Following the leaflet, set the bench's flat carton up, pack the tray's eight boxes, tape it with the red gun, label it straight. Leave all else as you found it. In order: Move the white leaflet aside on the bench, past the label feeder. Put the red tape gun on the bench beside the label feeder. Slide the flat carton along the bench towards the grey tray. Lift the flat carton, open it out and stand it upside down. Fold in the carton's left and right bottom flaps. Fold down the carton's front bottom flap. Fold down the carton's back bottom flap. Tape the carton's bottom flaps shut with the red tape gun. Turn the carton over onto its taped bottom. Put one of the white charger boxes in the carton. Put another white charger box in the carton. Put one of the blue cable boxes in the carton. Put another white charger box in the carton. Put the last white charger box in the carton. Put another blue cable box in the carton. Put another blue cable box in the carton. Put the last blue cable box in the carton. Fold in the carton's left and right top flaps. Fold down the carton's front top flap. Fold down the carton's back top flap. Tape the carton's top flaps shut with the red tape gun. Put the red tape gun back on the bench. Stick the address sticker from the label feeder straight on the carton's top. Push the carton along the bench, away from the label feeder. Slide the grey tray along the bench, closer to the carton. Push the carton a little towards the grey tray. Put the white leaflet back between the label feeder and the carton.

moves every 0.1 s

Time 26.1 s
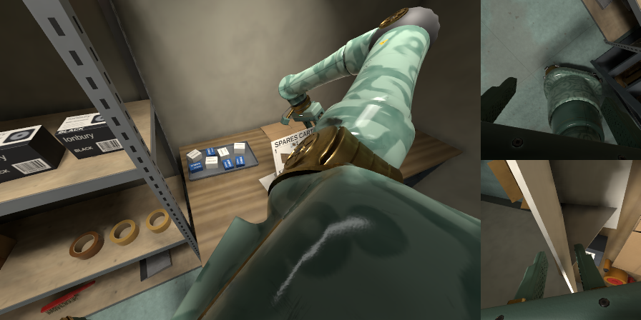C545 R576598383563576484459550576035e572514339 L404636232500600500550500587110e430609171 E440545

hold
hold
R500499500500500501464
hold
R501499499500500500500
R501500499
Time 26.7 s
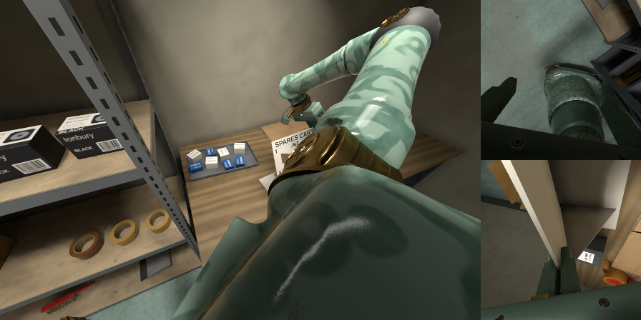C545 R576597383562577484458549576002e572514339 L404636232500600500550500587110e430609171 E440545

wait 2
R500499500
R500497500
R500494500
R500487499
R500481499
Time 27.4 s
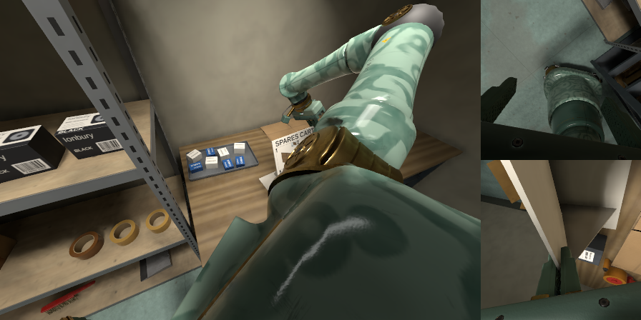C545 R576595383562577484458549576003e572512338 L404636232500600500550500587110e430609171 E440545

R500471499
R500463499
R499459499e501482488
R499461499
R500468500
